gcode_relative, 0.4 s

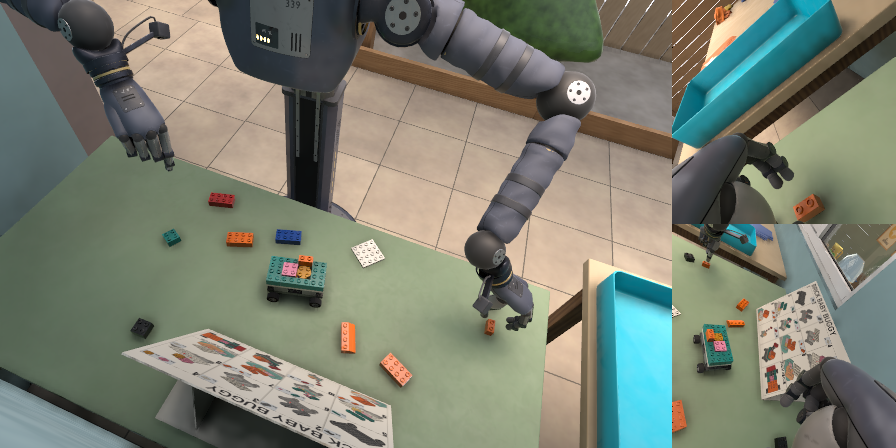R 397 -129 333, 1 0 -100, 57 82 1, 28, tips 15 17 124, 15 76 126, 7 44 74, -10 40 66, -21 39 59. L 366 590 62, 0 0 -100, -6 -100 0, 40, tips 15 -19 124, 24 -74 125, 7 -74 125, -10 -40 66, -22 -39 60. Base. Camera 831 290 883, -58 -11 -81, -29 96 8

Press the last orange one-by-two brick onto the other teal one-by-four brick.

T1 G91 G1 X0.0 Y-1.3 Z1.1 A0.1 B-0.1 C-0.2 S28.5
T2 G91 G1 X-1.1 Y0.9 Z-4.5 A-0.1 B0.2 C0.5 S38.9
T2 M100 (thumb) 0.4 -1.3 -0.4
T2 M100 (index) 0.0 1.5 0.0
T2 M100 (middle) 0.0 2.6 -0.5
